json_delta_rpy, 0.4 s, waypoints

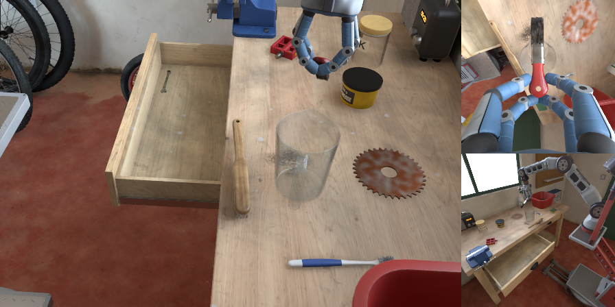R 865 134 446, -4 -17 -98, 97 -26 0, 19, tips 18 -17 146, 18 18 146, -18 5 142, -18 -5 142. Camera 739 -575 890, -2 73 -68, 100 5 3

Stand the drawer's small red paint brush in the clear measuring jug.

{"arm": {"position": {"x": -19.4, "y": -63.6, "z": -8.8}, "rotation": {"roll": -20.0, "pitch": 5.2, "yaw": -0.9}, "grip": 0.03, "thumb": {"thumb_x": 0.0, "thumb_y": 20.7, "thumb_z": -9.1}, "index": {"index_x": 0.0, "index_y": -29.9, "index_z": -14.0}, "middle": {"middle_x": 0.0, "middle_y": -14.8, "middle_z": -7.6}, "ring": {"ring_x": 0.0, "ring_y": 14.7, "ring_z": -7.6}}}
